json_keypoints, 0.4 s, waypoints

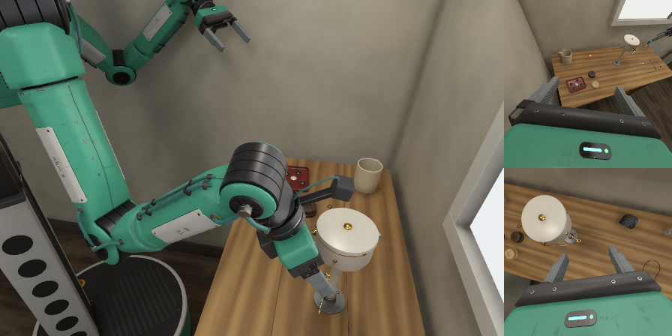R 333 -667 296, 43 -18 -88, -37 -93 0, 80. L 581 -10 443, 27 -78 -56, -94 -33 1, 110. Camera 70 -885 726, 44 67 -60, 84 -55 0
{"right": {"points": [280.6, -645.7, 401.6, 351.4, -621.1, 295.5, 314.1, -713.3, 295.9]}, "left": {"points": [549.3, 83.7, 510.6, 520.0, -31.7, 444.0, 642.8, 11.1, 442.6]}}

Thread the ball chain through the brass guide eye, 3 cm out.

{"done": true}
